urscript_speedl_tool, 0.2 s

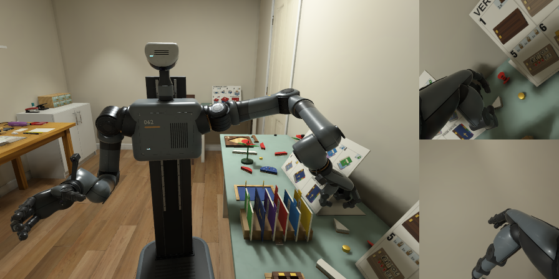R -355 309 442, 68 -17 -72, -72 5 -69, 96, tips 17 -13 122, 29 106 123, 6 107 125, -18 107 121. L 401 416 618, 6 99 11, -100 6 1, 16, tips 17 -24 107, 26 -69 109, 6 -44 75, -13 -40 66. Base. Camera 538, 0 31 95, 100 -1 0

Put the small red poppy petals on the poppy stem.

speedl(in_tool([0.000, 0.000, 0.000, 0.00, 0.00, 0.00]), a=5) # right
rq_move(0) # right
set_thumb([0.000, 0.000, 0.000]) # right
set_index([0.000, 0.000, 0.000]) # right
set_middle([0.000, 0.000, 0.000]) # right
set_ring([0.000, 0.000, 0.000]) # right
speedl(in_tool([0.027, -0.125, 0.034, 0.10, -0.06, 0.64]), a=5) # left
rq_move(211) # left
set_thumb([0.000, 0.000, 0.000]) # left
set_index([0.000, 0.000, 0.000]) # left
set_middle([0.000, 0.000, 0.000]) # left
set_ring([0.000, 0.000, 0.000]) # left
set_base([0.000, 0.000, 0.00])
